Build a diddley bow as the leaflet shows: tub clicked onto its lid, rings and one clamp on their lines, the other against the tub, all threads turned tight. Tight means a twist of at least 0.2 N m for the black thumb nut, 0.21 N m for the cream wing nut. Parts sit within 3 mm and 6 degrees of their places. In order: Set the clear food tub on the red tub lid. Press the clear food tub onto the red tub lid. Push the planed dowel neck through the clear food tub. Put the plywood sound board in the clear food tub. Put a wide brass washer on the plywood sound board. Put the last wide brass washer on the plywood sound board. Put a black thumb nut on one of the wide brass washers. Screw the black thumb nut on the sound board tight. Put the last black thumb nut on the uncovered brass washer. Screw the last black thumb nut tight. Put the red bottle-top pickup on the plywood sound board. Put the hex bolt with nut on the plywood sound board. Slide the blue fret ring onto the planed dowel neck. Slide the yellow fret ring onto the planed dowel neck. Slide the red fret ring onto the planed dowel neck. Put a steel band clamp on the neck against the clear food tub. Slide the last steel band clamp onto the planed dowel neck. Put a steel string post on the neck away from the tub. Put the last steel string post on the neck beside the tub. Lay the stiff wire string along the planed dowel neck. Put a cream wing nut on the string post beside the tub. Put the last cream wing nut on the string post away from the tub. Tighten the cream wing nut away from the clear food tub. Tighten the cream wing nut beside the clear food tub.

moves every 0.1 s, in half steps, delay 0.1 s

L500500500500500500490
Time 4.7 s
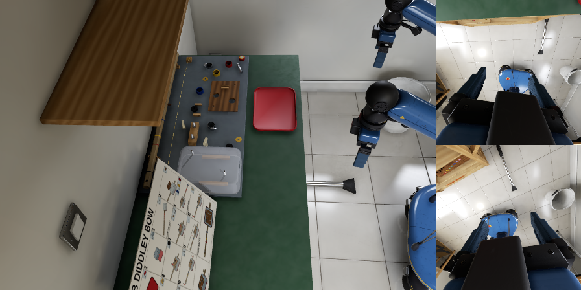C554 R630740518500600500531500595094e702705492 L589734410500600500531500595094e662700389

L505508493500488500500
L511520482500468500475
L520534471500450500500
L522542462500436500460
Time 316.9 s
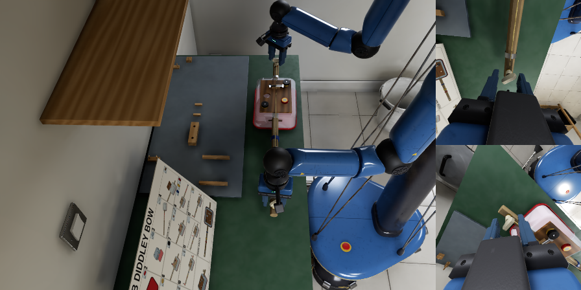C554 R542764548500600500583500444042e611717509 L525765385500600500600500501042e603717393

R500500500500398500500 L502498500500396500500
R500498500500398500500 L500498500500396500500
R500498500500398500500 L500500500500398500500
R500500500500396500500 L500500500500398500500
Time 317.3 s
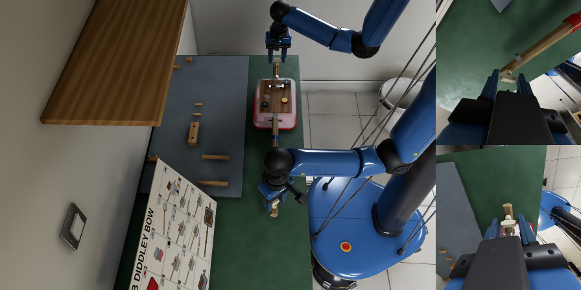C554 R542764548500600500600500509042e611717509 L525765385500600501576500565042e603717393

R500500500500396500500 L500500500500398500500
R500500500500398500500 L500500500500398500500
R500500500500398500500 L500500500500398500500
R502500500500398500500 L500500500500398500500
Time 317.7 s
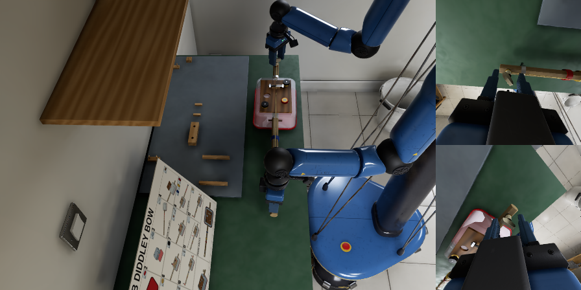C554 R542764548500600500556501583042e611717509 L525765385500600500499500600042e604717393

R502498500500404500460 L500498500500404500460
R500498500500440500460 L500498500500440500460
R500500500500480500460 L500500500500480500460
L500500500500498500461
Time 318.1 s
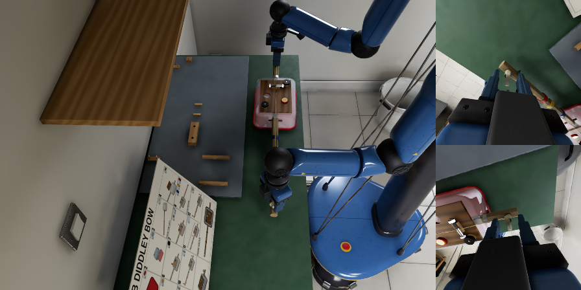C554 R542764548500600499513501599039e611717509 L525765385500600500454500589025e604717393

R500500500500500500461
hold
hold
hold
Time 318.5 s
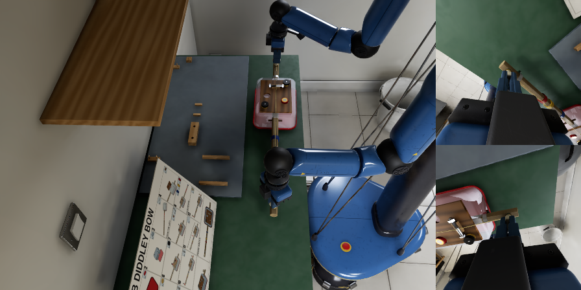C554 R542764548500600499513501599007e611717509 L525765385500600500455500589007e604717393

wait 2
R500500500502544500500 L502500500500542500500
R500500500502588500500 L502500500500586498500
R502500500502602500500 L502500500500602498500
R502500502500602500500 L500500500500602500500
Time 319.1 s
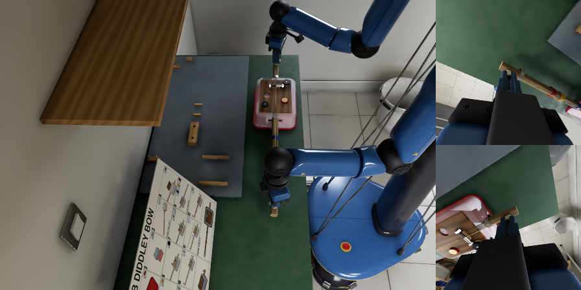C554 R542764548500600500553500585007e611717509 L525765386500600501495499600007e603717393

R502500502500602500500 L502500500498602500500
R500500502500604500500 L502500500498602500500
R500500502500604500500 L500500498498602500500
R502500502500602498500 L500500498500604500500
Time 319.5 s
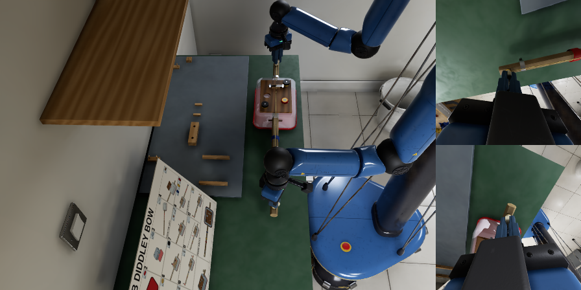C554 R542764548500600500595500532007e611717509 L525765386500600500559500581007e604717393

R502500502502602498500 L500500498498604500500
R500500500502604500500 L500500498498602500500
R500500500502602500500 L500500498498602500500
R500500500500602500500 L500500498498602502500
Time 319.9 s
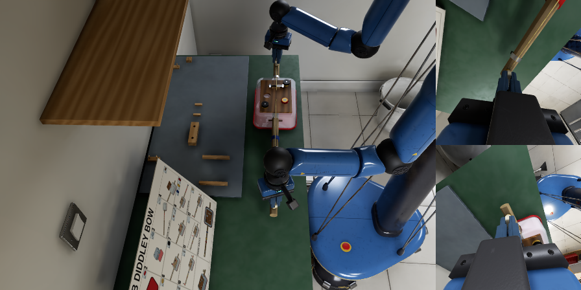C554 R542764548500600500590500456007e611717509 L525765386501600500599499515007e603717393

R500500502500604500500 L500500498500604502500
R500500500500604500500 L500500498500604500500
R500500500500602500500 L500500498498602500500
R500500500500594500500 L500500500498596500500
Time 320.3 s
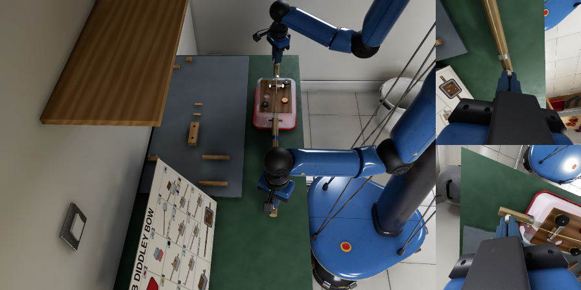C554 R542764548500600500523500403007e611717509 L525765386500600500575500433007e604717393

R500500500500560500500 L500500500500560500500
hold
hold
hold
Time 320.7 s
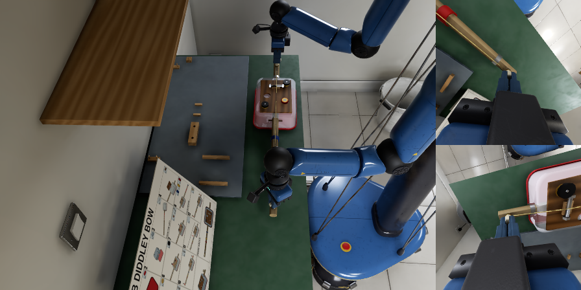C554 R542764548500600500487500401007e611717509 L525765385500600500546500411007e604717393

R500500500500500500535 L500500500500500500536
hold
hold
hold
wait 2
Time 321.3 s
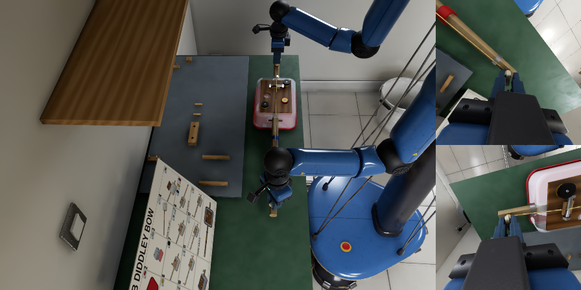C554 R542764548500600500487500401027e611717509 L525765385500600500546500411032e603717393

hold
hold
R500500500500476500500 L500500500500476500500
R500500500500434500500 L500500500500436502500
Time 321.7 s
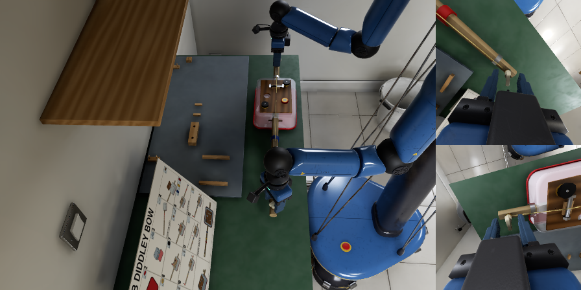C554 R542764548500600500490500401042e611717509 L525765385500600500549500413043e603717393

R500500500500408500500 L498500500500408502500
R500498500500400500500 L500500500500398500500
R500498500500398500500 L500498500500396500500
R500500500500396500500 L500498500500398500500
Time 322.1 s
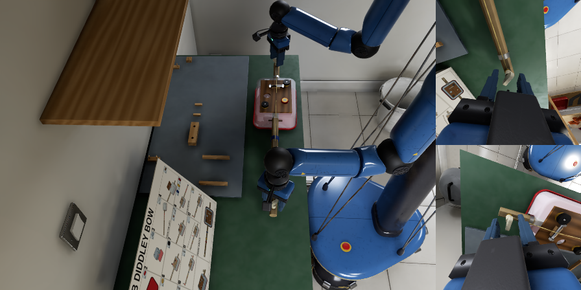C554 R542764548500600500555500417042e611717509 L525765385500600500593500464043e604717393

R500500500500396500500 L500500500500398500500
R500500500500398500500 L500500500500398500500
R500500500500398500500 L500500500500398500500
R500500500500398500500 L500500500500398500500
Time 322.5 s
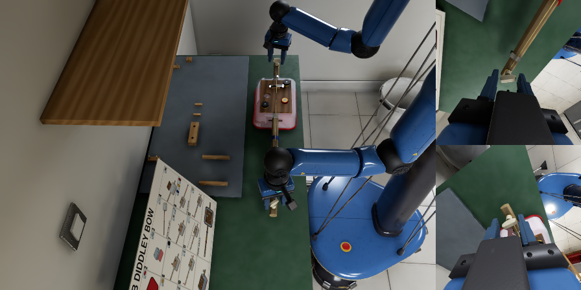C554 R542764548500600500596500471042e611717509 L525765385500600500595500531043e604717393

R500500500500398500500 L502500500500398500500
R502498500500398500500 L502498500500396500500
R502498500500398500500 L500498500500396500500
R500500500500396500500 L500500500500398500500
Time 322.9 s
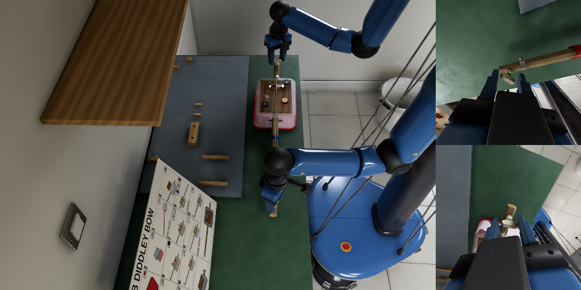C554 R542764548500600500583500555042e611717509 L525765385500600500536500593043e603717393

R500500500500396498500 L500500500500398500500
R500500500500398500500 L500500500500398500500
R500500500500422500460 L500500500500420500460
R500500500500462500460 L500500500500462500460
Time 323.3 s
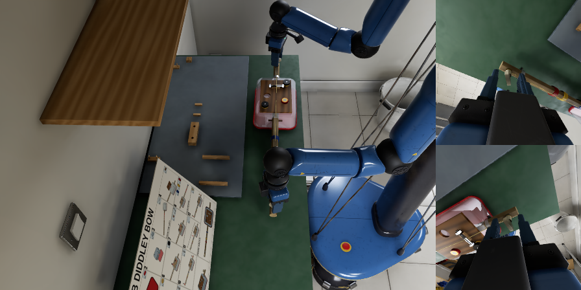C554 R542764548500600500529500596042e611717509 L525765385500600500469500595043e603717393

R500498500500490500460 L500498500500492500460
hold
R500500500500502500461 L500500500500500500470
hold
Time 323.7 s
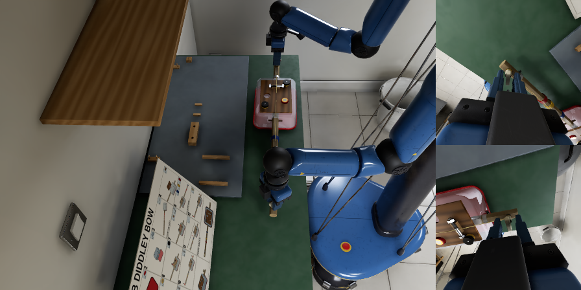C554 R542764548500600500512500599017e611717509 L525765385501600500454500589009e603717393

hold
hold
hold
hold
R500498500500542500500 L502500502500544502500
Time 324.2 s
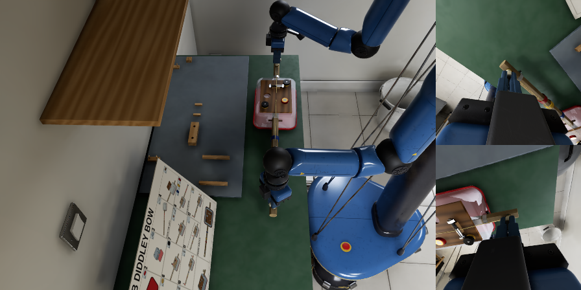C554 R542764548500600500513500599007e611717509 L525765385501600500454501589007e603717393

R500498500500586500500 L502500502502588502500
R500498500500602500500 L502500502502602500500
R502500498500602500500 L500500502502602500500
R502500498500602500500 L500500502502602500500
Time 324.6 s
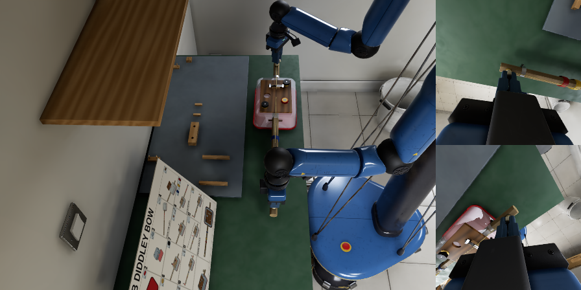C554 R542764548500600501575499567007e611717509 L525765385500600500523500597007e604717393

R502500498498604500500 L500500502502604500500
R500500498498604500500 L500500502502604500500
R500500498498602500500 L500500502502602500500
R500500498498602500500 L500500502502602500500
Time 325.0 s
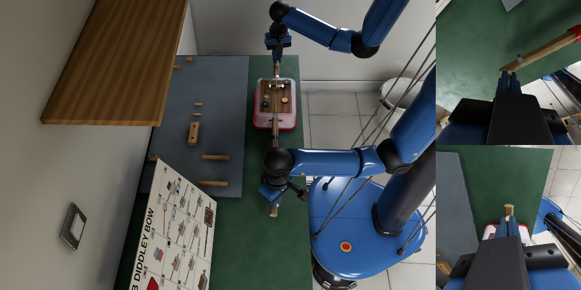C554 R542764548501600501600499504007e611717509 L525765385500600500580500560007e604717393

R500500498498602502500 L500500502502604500500
R500498498500602502500 L500500502502604500500
R500498498498604500500 L500500502500602500500
R500500498498604500500 L500500502500602500500
